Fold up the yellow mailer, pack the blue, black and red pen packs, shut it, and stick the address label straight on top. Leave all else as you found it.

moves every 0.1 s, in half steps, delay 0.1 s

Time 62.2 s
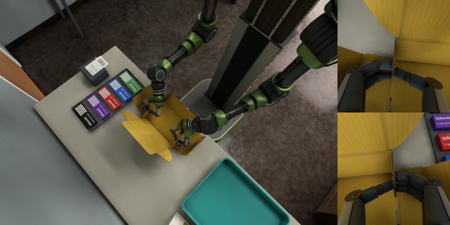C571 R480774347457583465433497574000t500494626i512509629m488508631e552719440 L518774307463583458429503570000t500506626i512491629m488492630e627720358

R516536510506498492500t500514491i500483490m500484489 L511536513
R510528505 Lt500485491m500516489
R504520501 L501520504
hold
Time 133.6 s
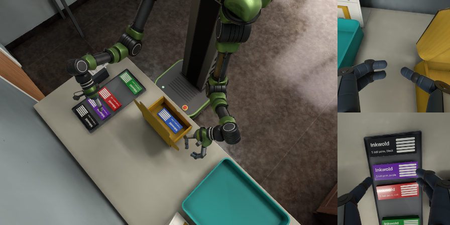C571 R409760355487598489433500575093t500446646i512555647m488557647e453744435 L533759292447569450431499573026t500522630i512479630m488478630e572765381

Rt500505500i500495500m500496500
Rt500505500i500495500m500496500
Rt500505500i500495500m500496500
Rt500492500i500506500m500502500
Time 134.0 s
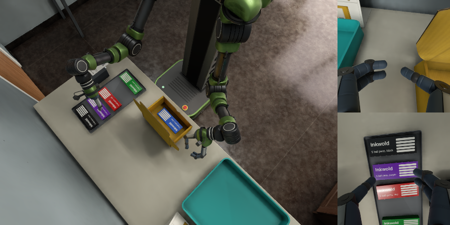C571 R409760356487599489433500575081t500452645i512549647m488552647e453744435 L533759292447569450431499572026t500522630i512479630m488478630e572765381

Rt500482500i500516500m500512500
R501494502t500476500i500522500m500520500
R501488502t500476497i500523497m500522497
R501484502t500473490i500527490m500526490
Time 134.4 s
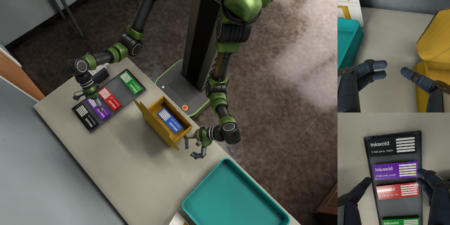C571 R409760355487599489433500575107t500438646i512561647m488562647e453744435 L533759292447569450431499572026t500522630i512479630m488478630e572765381

R501486502m500519490
Rt500487493i500513493m500513493
Rt500495497
hold
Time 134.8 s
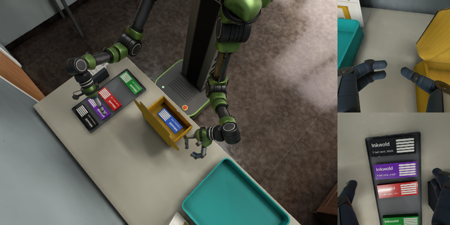C571 R409758355487599489433500575126t500412637i512587638m488587638e453743435 L533759292447569450431499572026t500522630i512479630m488478630e572765381

hold
R471516476m500499500
R441534448t500505503i500496502m500495503
R415548425t500503502i500498502m500498502
R409552420t500506504i500494503m500495503
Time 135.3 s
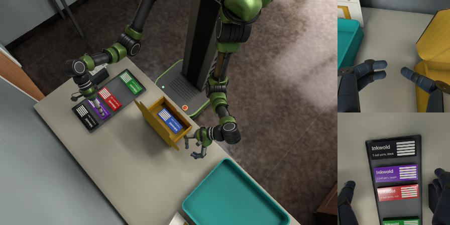C571 R406760352487599489433500575126t500411636i512588638m488587638e451741433 L533759292447569450431499572026t500522630i512479630m488478630e572765381

R433538442t500500501i500500501m500500501
Rt500499500m500500499
Rm500501499
Rm500501499
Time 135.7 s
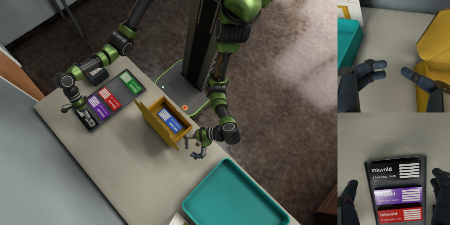C571 R394767342488599490433500575126t500414639i512586640m488585640e444729426 L533760291447569450431499572026t500522630i512479630m488478630e572765381

hold
hold
R494526502t500499499i500500499
R489552504498502501500
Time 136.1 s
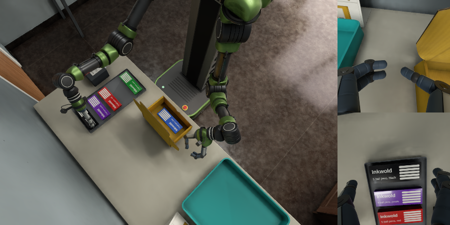C571 R394767341487599489433500575126t500413638i512587639m488586639e444729426 L533759292447569450431499572026t500522630i512479630m488478630e572765381

R489566506
R494564506
R497544505
R498528507500500500500
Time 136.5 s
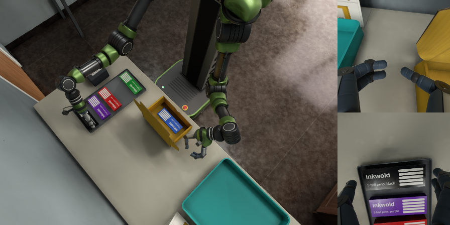C571 R393776341487598488434500575126t500412638i512586639m488586639e444730427 L533759292447569450431499572026t500522630i512479630m488478630e572765381

R497520505
R499520504
R499516503
R501512504
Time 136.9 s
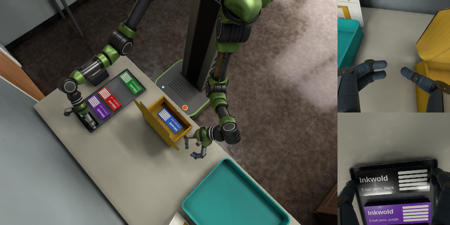C571 R392780342487598489434500575126t500412637i512586639m488587638e444730427 L533759292447569450431499572026t500522630i512479630m488478630e572765381

hold
hold
Rt500504503i500497502m500495503
Rt500505504i500496503m500494504
R499508504t500506504
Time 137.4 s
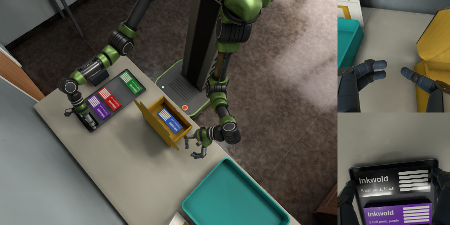C571 R392781342486598489434499575126t500412638i512585639m488588638e444730427 L533759292447569450431499572026t500522630i512479630m488478630e572765381

Rt500500499i500496503
Rt500499499i500501500m500493505
hold
Rm500492505
